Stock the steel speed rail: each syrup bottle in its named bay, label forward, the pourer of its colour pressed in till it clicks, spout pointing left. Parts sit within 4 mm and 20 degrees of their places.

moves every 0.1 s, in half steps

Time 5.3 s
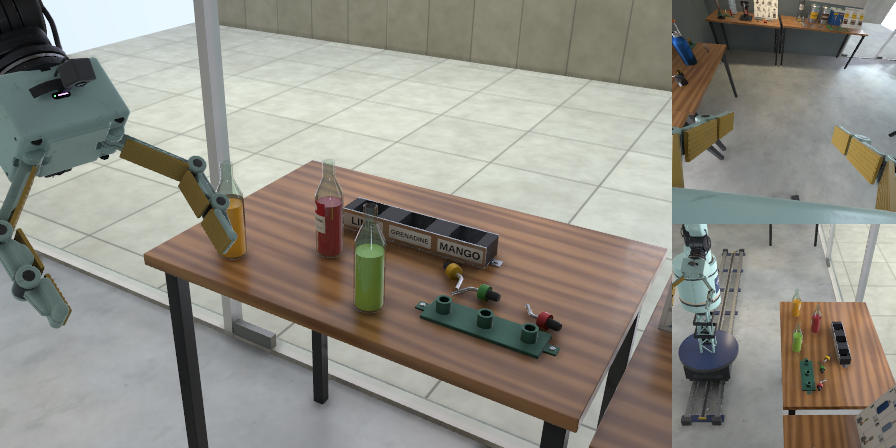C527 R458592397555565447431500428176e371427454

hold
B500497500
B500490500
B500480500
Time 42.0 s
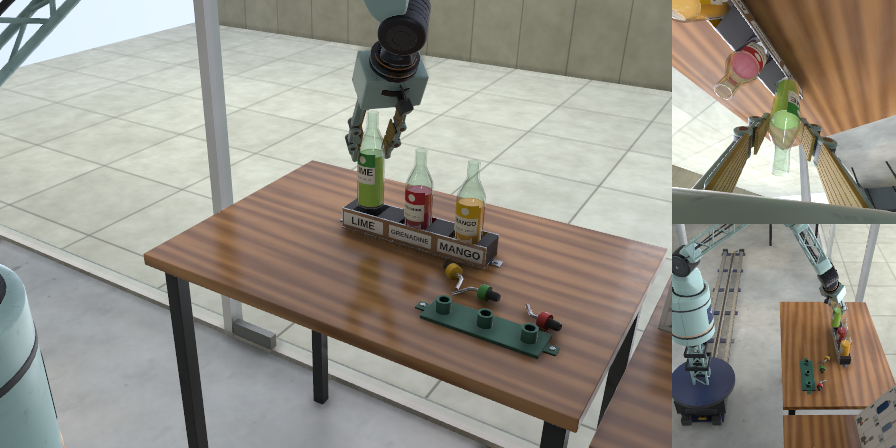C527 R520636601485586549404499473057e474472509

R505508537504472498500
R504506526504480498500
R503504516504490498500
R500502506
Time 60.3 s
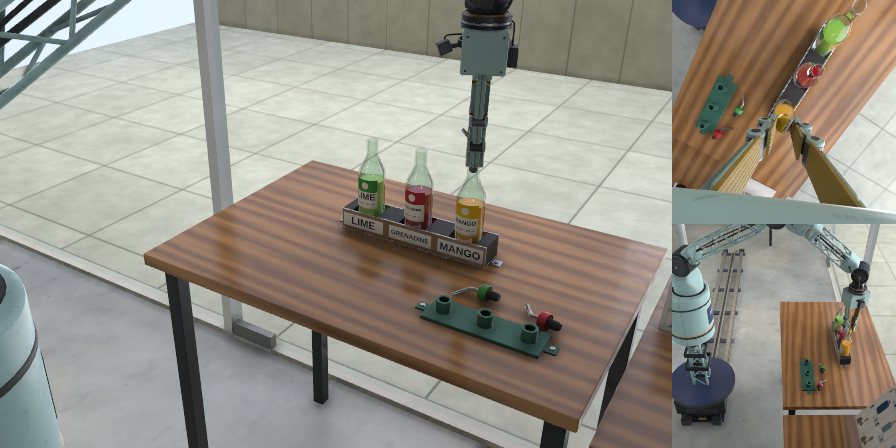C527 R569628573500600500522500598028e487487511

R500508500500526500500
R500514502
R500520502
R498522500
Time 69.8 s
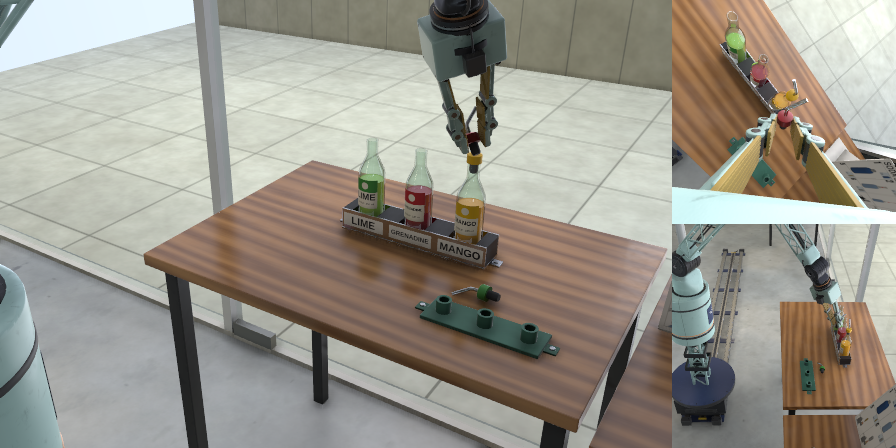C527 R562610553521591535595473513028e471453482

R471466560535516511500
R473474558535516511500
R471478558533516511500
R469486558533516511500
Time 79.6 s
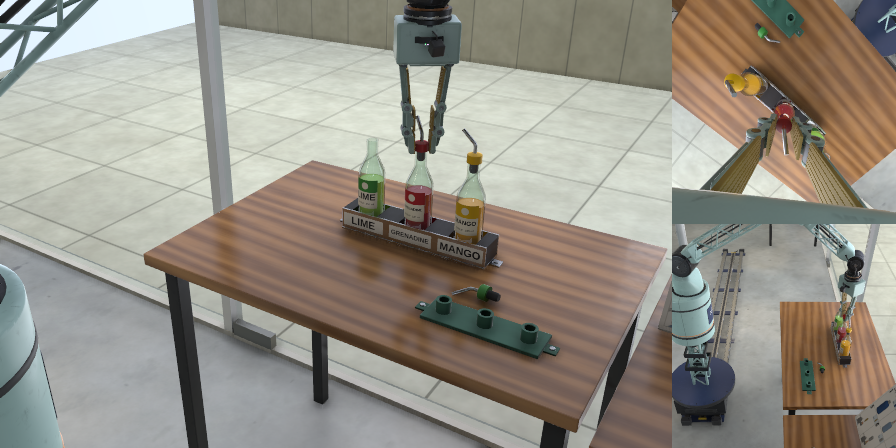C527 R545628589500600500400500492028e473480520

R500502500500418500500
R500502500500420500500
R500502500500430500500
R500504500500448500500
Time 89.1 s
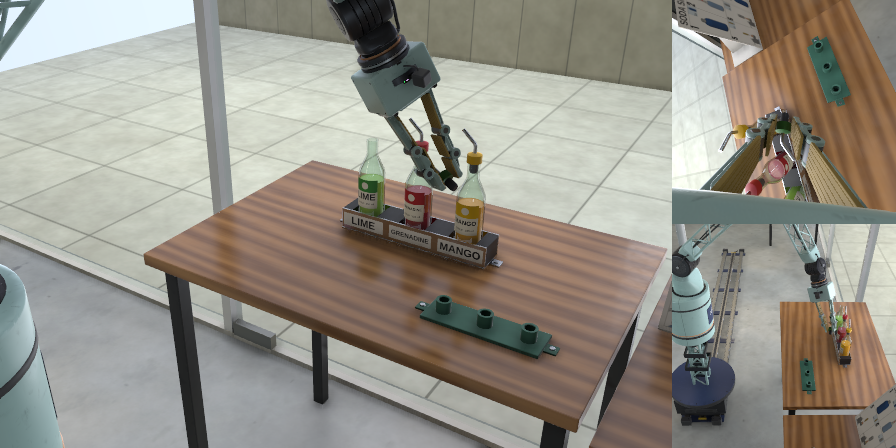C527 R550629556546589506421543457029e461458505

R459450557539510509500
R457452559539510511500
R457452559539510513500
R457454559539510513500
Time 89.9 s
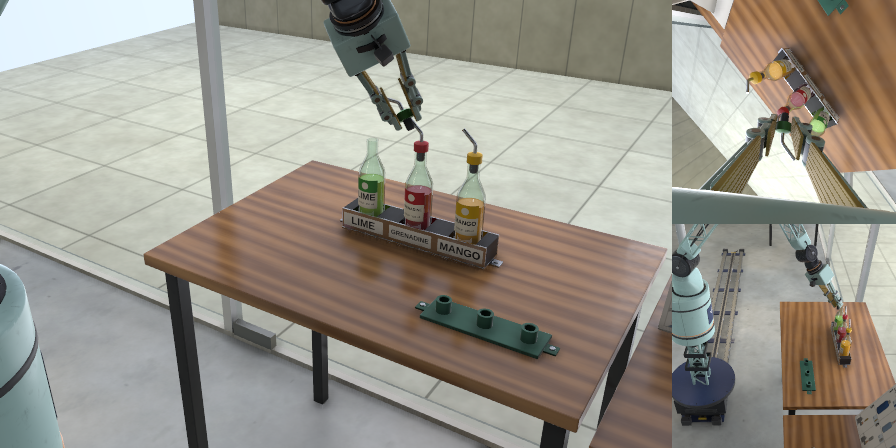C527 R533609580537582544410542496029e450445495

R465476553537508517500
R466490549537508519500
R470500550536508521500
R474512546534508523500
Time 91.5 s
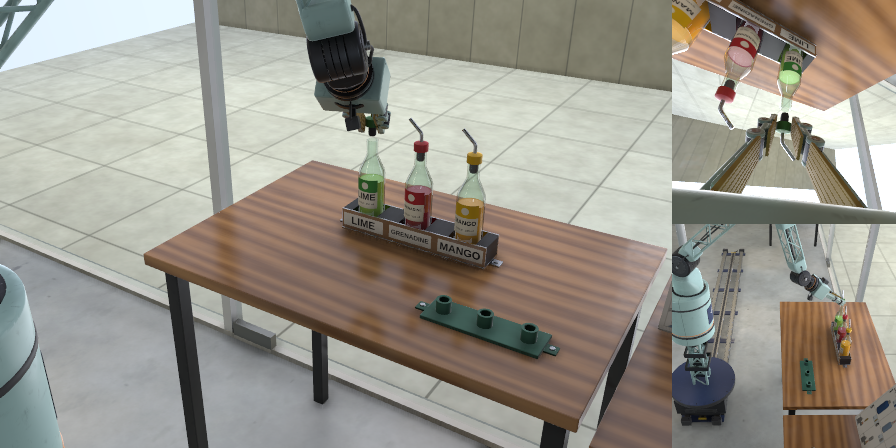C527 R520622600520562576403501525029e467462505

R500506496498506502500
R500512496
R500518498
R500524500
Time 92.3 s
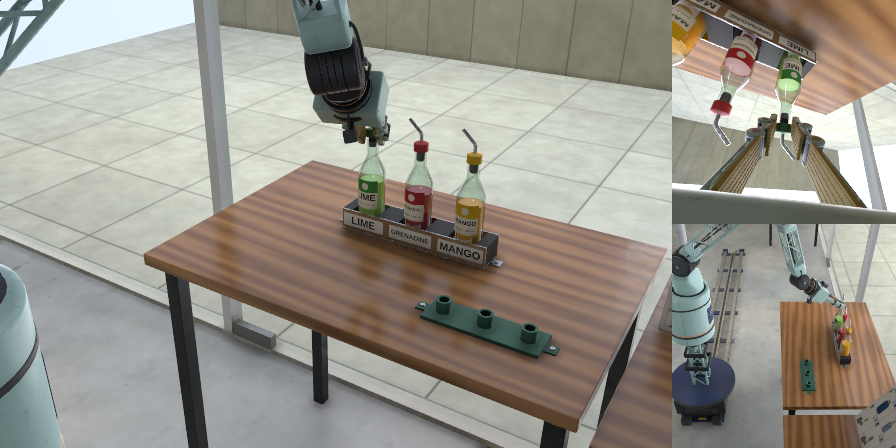C527 R520629600521562576404500527029e469467508

R500506498
R500500500500502500500
hold
hold
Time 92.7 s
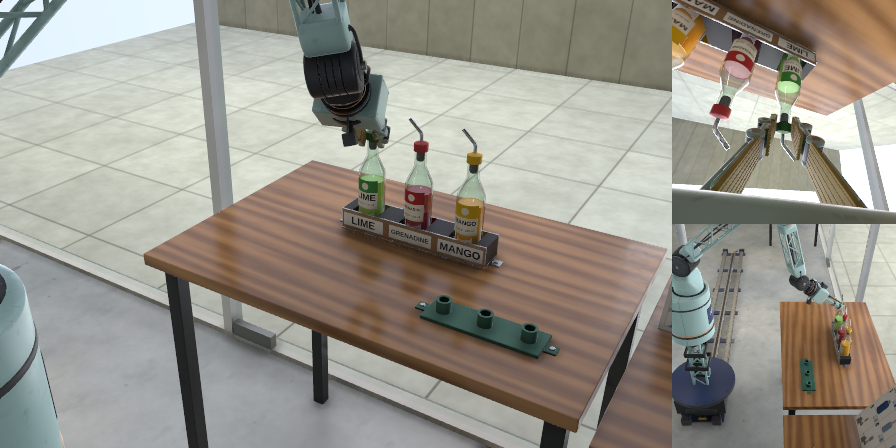C527 R520630600522562576404500528028e470467508

R500504498
R500508500
R500516500
R498520498
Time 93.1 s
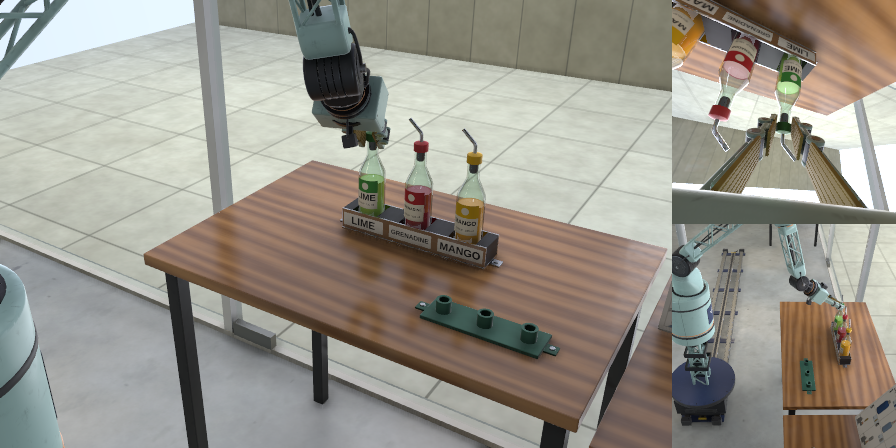C527 R520630600522561576404500528028e470468509

R500522498
R500522498
R500522500
hold
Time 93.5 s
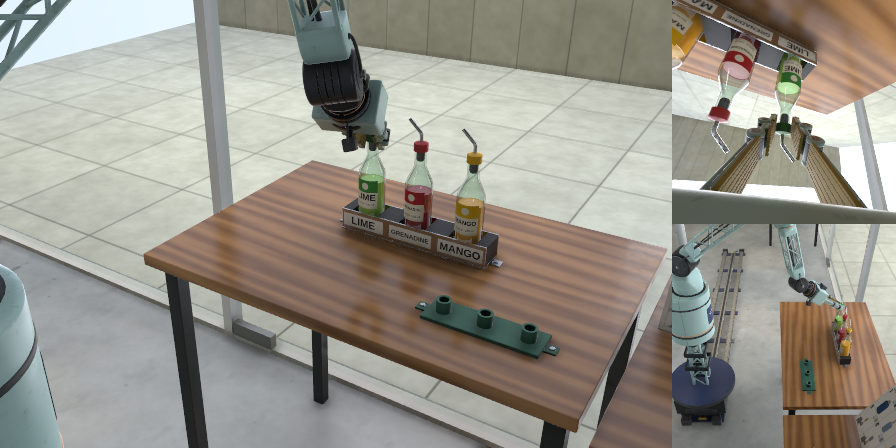C527 R520631600522560577404500528029e471469509

R498514500494500501500
R498504498
R500494500
R500484500
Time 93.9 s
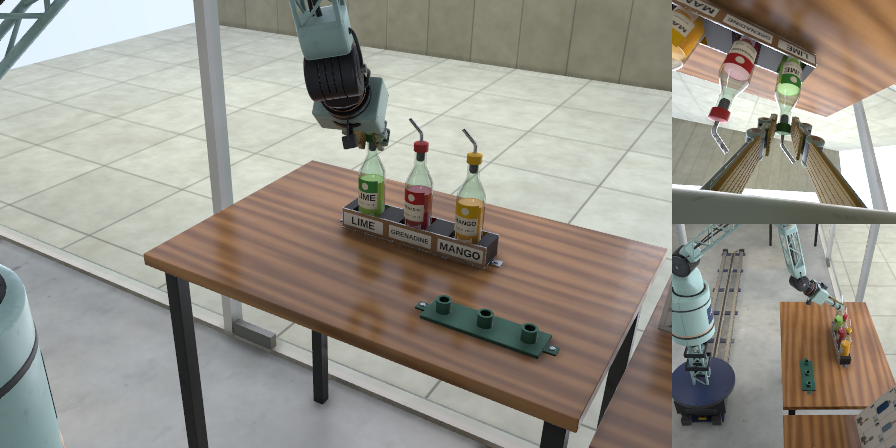C527 R520631599522563575404500528028e470468508

R500480500
R498482498
hold
R500496500
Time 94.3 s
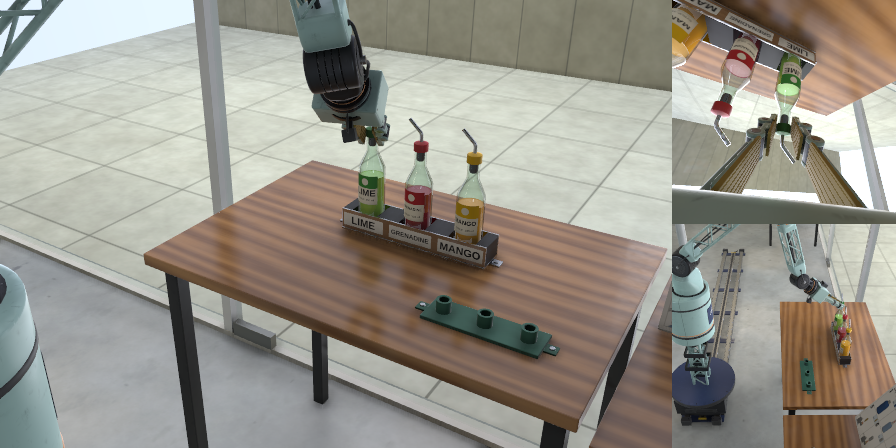C527 R520628600522563575404500528028e468466507

hold
hold
hold
R500504500
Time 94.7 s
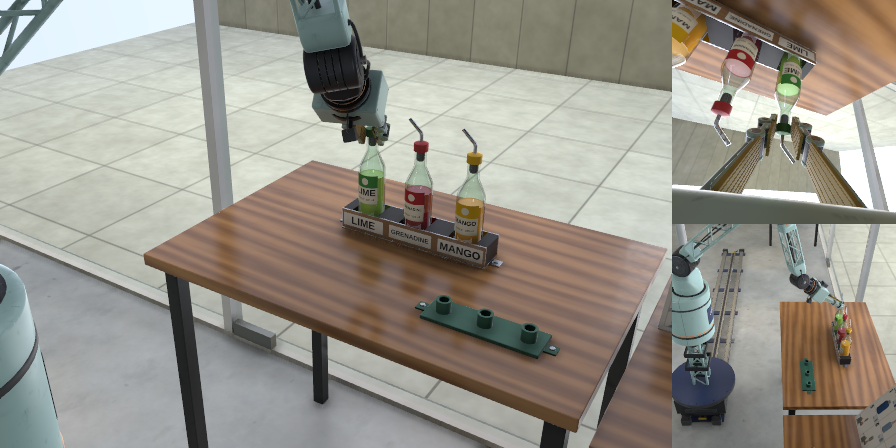C527 R520628600522563575404500528028e468466507

R500510500
R500512500
R500510498502500500522
hold
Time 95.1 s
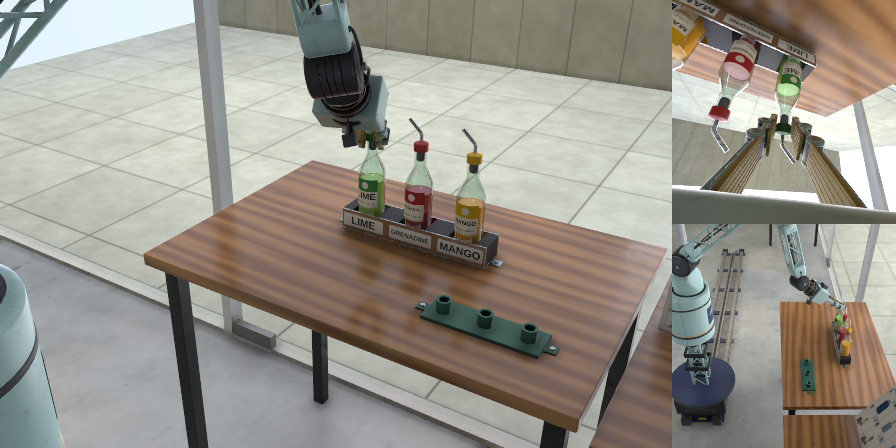C527 R520631600522562575404500528028e470468509

hold
hold
hold
hold
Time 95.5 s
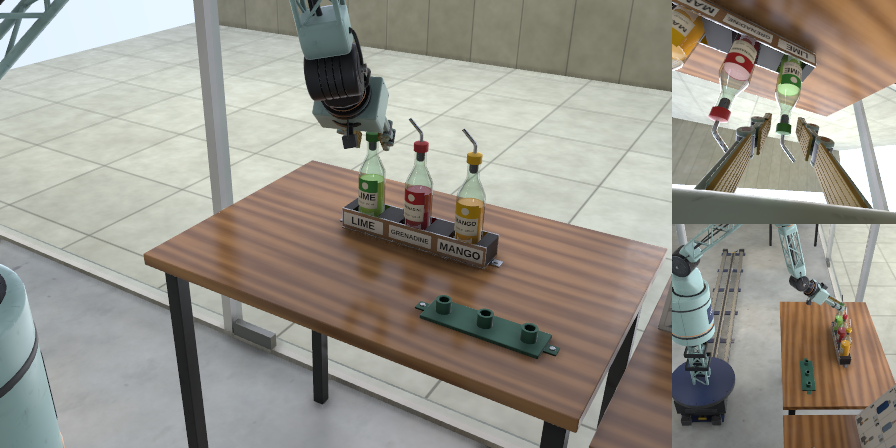C527 R520631599522562575404500528050e470468508

hold
R499496494
R495488486
R489470467496502498500
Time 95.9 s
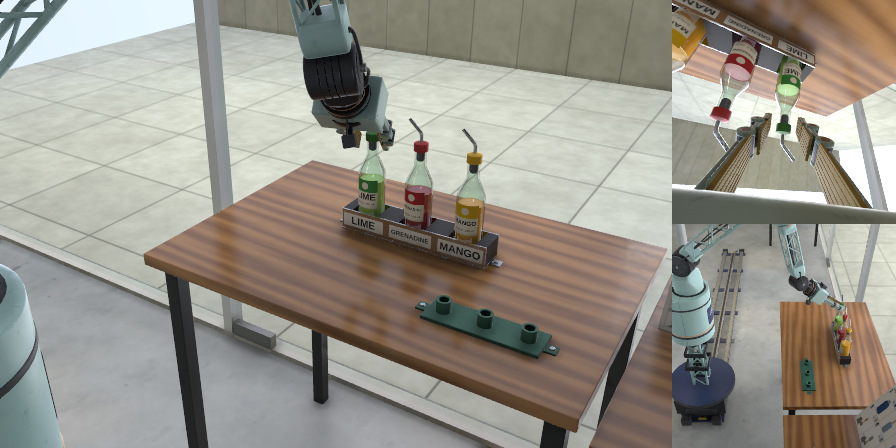C527 R519630598522562575404500528050e470467507

R482456452492506495520
R471446441485514493500
R465446439477518492500
R461450441471520492500
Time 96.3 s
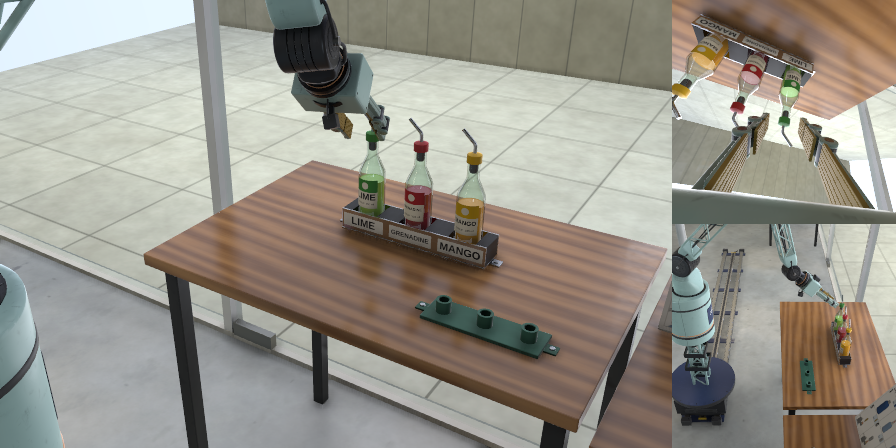C527 R514619587531567568407507535066e457453501

R467458443472520494500
R471468457476518496500
R476476470480514496500
R482486480486508499500
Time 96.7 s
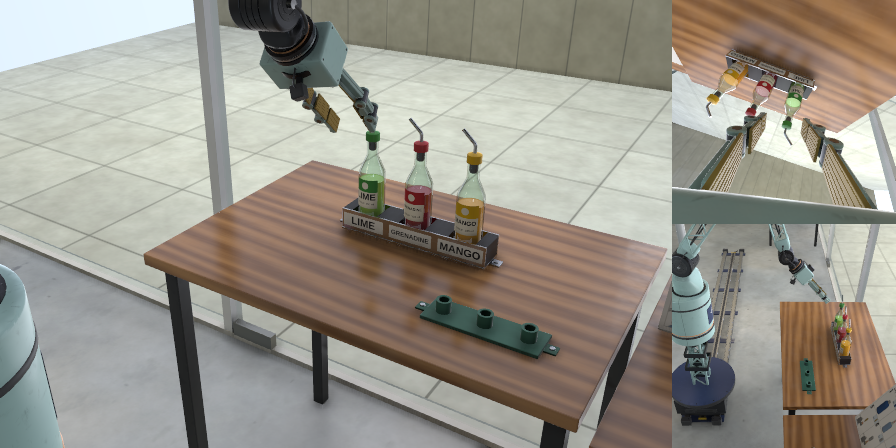C527 R508612577540575553412517544070e441441497

R489492489490504499500
hold
R498498500
hold
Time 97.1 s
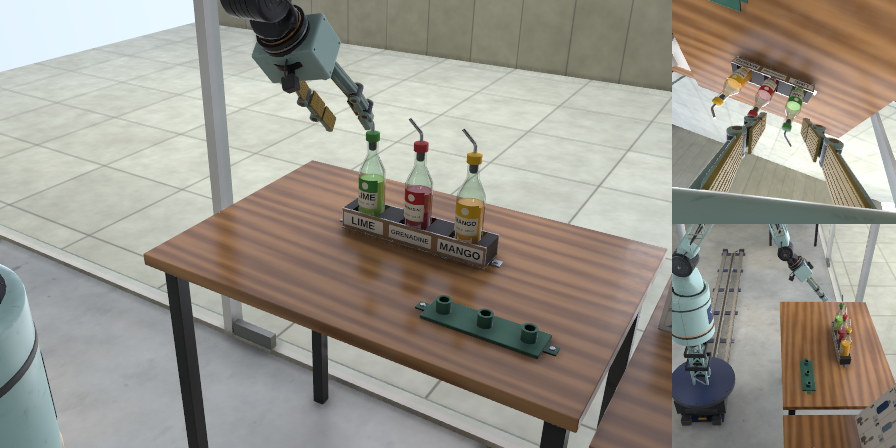C527 R507611576542577549412519544070e438440496

hold
hold
hold
hold
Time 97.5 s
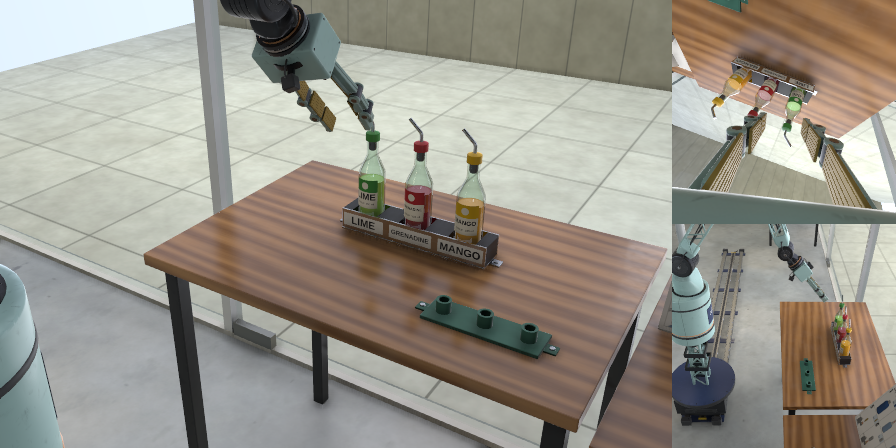C527 R507611576542577549412519544070e438440496

hold
hold
hold
hold
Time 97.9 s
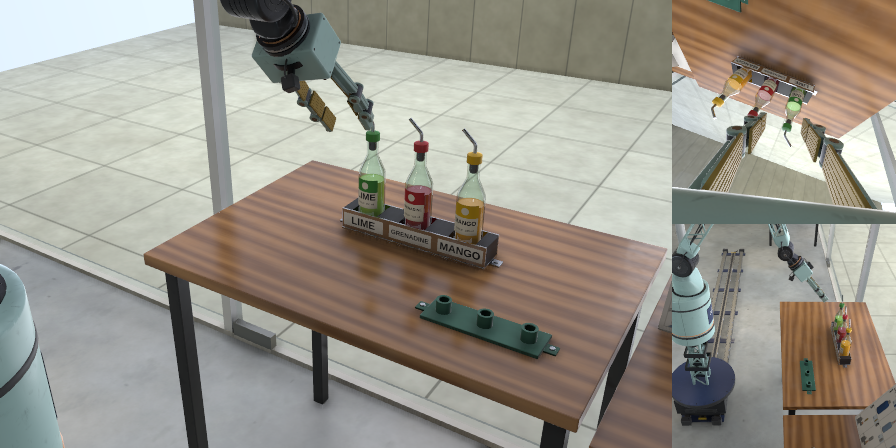C527 R507611576542577549412519544070e438440496

done
